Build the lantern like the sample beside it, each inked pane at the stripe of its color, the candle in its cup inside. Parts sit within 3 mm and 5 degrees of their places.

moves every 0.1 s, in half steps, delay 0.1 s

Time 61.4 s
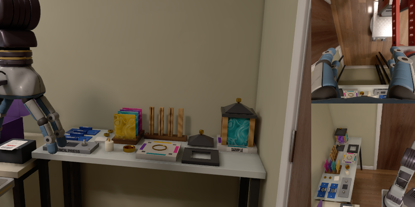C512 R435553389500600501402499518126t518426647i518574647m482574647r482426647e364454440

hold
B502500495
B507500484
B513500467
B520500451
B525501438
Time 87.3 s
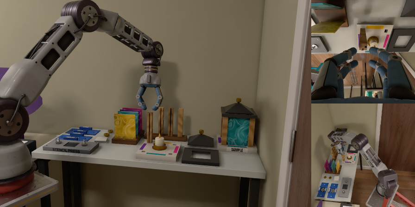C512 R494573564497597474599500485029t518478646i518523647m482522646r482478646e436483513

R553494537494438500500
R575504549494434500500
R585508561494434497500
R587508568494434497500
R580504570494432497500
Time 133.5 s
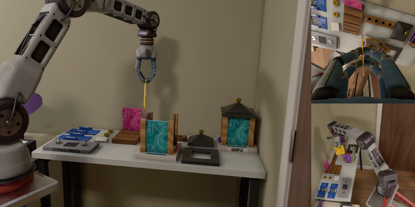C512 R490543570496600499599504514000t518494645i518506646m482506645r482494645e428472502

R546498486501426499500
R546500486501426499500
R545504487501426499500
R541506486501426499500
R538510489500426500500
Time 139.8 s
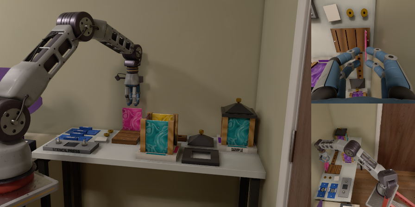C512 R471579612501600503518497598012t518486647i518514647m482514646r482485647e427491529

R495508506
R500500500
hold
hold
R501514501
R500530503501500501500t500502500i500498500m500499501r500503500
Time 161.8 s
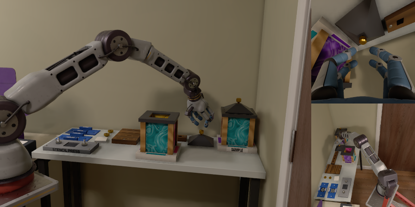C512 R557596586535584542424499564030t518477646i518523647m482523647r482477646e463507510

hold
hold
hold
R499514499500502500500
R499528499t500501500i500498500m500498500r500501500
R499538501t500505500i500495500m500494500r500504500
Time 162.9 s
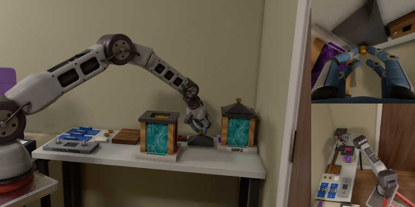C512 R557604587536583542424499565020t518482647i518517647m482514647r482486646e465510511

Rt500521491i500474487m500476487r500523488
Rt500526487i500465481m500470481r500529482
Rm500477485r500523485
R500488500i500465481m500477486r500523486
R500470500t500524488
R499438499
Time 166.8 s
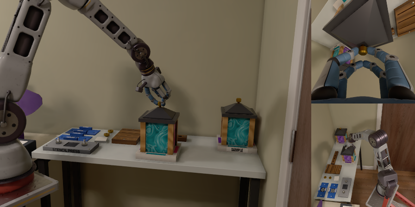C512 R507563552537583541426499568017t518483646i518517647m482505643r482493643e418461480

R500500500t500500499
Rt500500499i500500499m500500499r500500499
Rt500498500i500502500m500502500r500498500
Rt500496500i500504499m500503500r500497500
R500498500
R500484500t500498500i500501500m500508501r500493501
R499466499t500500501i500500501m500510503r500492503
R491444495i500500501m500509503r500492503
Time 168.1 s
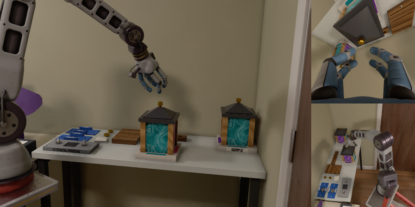C512 R499547546537583542426499568035t518474647i518526647m482525647r482475647e405456471

R438476452t500489500i500512500m500512500r500488500
R457484467t500489500i500512500m500512500r500488500
R478494482t500489500i500512500m500512500r500488500
Rt500492500
R500500500
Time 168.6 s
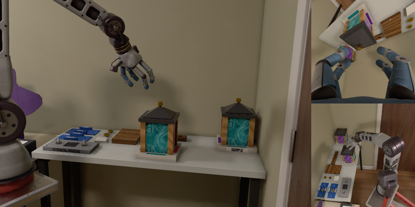C512 R485542536537583542426499568070t518457647i518543647m482543647r482457647e389454461

Ri500502500
Rr500499500
hold
hold
hold
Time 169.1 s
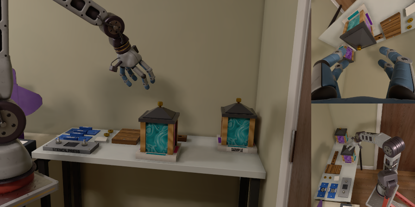C512 R485542536537583541426499568079t518452647i518547647m482547647r482453647e389454461

hold
hold
hold
hold
hold
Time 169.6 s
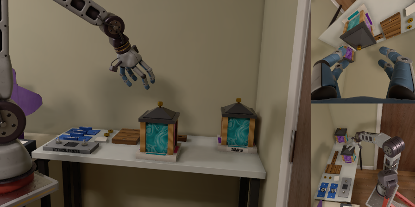C512 R485542536537583541426499568079t518452647i518547647m482547647r482453647e389454461

done
